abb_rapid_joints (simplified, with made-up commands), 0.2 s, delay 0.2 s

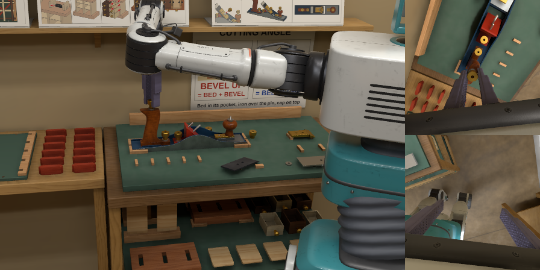R joints 122 55 -80 130 -51 105 -98, 269 -200 302, 0 0 -100, 0 -100 0, 128. L joints 71 106 -67 90 95 -95 -43, 270 639 165, 0 0 -100, -48 -88 0, 23. Torso joints 361. Base. Camera -977 162 682, 88 23 -42, 27 -96 4
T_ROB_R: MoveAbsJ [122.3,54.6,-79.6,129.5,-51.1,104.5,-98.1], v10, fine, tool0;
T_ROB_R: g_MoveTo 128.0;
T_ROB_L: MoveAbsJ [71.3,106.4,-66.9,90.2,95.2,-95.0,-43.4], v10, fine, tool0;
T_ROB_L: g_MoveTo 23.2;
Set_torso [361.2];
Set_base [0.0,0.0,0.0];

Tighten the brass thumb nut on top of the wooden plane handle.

T_ROB_R: MoveAbsJ [122.2,54.6,-79.6,129.6,-51.1,104.4,-98.1], v10, fine, tool0;
T_ROB_L: MoveAbsJ [72.7,106.2,-67.9,90.1,94.8,-95.4,-48.2], v30, fine, tool0;
T_ROB_L: g_MoveTo 38.2;
Set_base [0.1,0.1,0.0];
